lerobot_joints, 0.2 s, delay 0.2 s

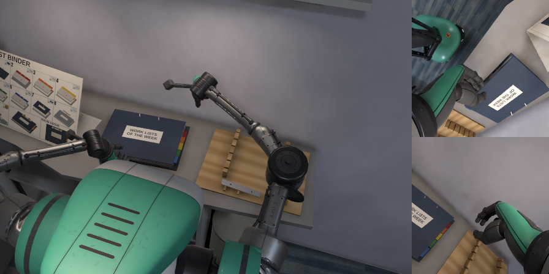R joints 105 15 -94 72 69 -64 52, 631 34 1139, 10 3 -99, 97 20 11, 18, tips 15 30 125, 24 63 126, 6 63 125, -10 40 66, -21 39 59. L joints 87 78 -99 125 64 -61 -136, 470 273 969, 86 -15 -50, 49 -8 87, 12, tips 15 -33 124, 21 -60 125, 4 -60 125, -12 -61 122, -27 -63 109. Torso joints 317. Base. Camera -248 -171 2050, 62 12 -77, 25 -97 5
{"right_j1.pos": 105.4, "right_j2.pos": 14.7, "right_j3.pos": -93.8, "right_j4.pos": 71.9, "right_j5.pos": 68.7, "right_j6.pos": -63.6, "right_j7.pos": 52.4, "right_grip.pos": 19, "right_thumb_x.pos": 15.3, "right_thumb_y.pos": 30.4, "right_thumb_z.pos": 124.5, "right_index_x.pos": 23.6, "right_index_y.pos": 63.5, "right_index_z.pos": 125.7, "right_middle_x.pos": 6.1, "right_middle_y.pos": 63.3, "right_middle_z.pos": 125.1, "right_ring_x.pos": -10.0, "right_ring_y.pos": 40.0, "right_ring_z.pos": 66.0, "right_little_x.pos": -21.4, "right_little_y.pos": 38.9, "right_little_z.pos": 59.4, "left_j1.pos": 87.0, "left_j2.pos": 77.6, "left_j3.pos": -98.6, "left_j4.pos": 125.0, "left_j5.pos": 64.3, "left_j6.pos": -60.9, "left_j7.pos": -135.8, "left_grip.pos": 12, "left_thumb_x.pos": 14.9, "left_thumb_y.pos": -33.4, "left_thumb_z.pos": 124.2, "left_index_x.pos": 21.3, "left_index_y.pos": -60.3, "left_index_z.pos": 124.9, "left_middle_x.pos": 3.6, "left_middle_y.pos": -60.1, "left_middle_z.pos": 124.9, "left_ring_x.pos": -12.1, "left_ring_y.pos": -61.3, "left_ring_z.pos": 121.9, "left_little_x.pos": -27.0, "left_little_y.pos": -62.6, "left_little_z.pos": 109.1, "t1.pos": 317.3, "forward.pos": 0.0, "left.pos": 0.0, "turn_left.pos": 0.0}

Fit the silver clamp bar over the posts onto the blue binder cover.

{"right_j1.pos": 103.7, "right_j2.pos": 26.0, "right_j3.pos": -96.7, "right_j4.pos": 87.2, "right_j5.pos": 63.9, "right_j6.pos": -63.3, "right_j7.pos": 61.7, "right_grip.pos": 35, "right_thumb_x.pos": 15.3, "right_thumb_y.pos": 22.4, "right_thumb_z.pos": 124.5, "right_index_x.pos": 23.6, "right_index_y.pos": 70.5, "right_index_z.pos": 125.7, "right_middle_x.pos": 6.1, "right_middle_y.pos": 71.3, "right_middle_z.pos": 125.1, "right_ring_x.pos": -10.0, "right_ring_y.pos": 40.0, "right_ring_z.pos": 66.1, "right_little_x.pos": -21.2, "right_little_y.pos": 38.9, "right_little_z.pos": 59.9, "left_j1.pos": 92.5, "left_j2.pos": 79.7, "left_j3.pos": -92.9, "left_j4.pos": 129.9, "left_j5.pos": 80.8, "left_j6.pos": -71.5, "left_j7.pos": -139.1, "left_grip.pos": 12, "left_thumb_x.pos": 14.5, "left_thumb_y.pos": -33.4, "left_thumb_z.pos": 123.9, "left_index_x.pos": 21.3, "left_index_y.pos": -60.7, "left_index_z.pos": 125.7, "left_middle_x.pos": 3.6, "left_middle_y.pos": -60.0, "left_middle_z.pos": 124.8, "left_ring_x.pos": -11.8, "left_ring_y.pos": -61.8, "left_ring_z.pos": 121.7, "left_little_x.pos": -27.1, "left_little_y.pos": -62.5, "left_little_z.pos": 109.1, "t1.pos": 317.8, "forward.pos": 0.0, "left.pos": 0.0, "turn_left.pos": 0.0}
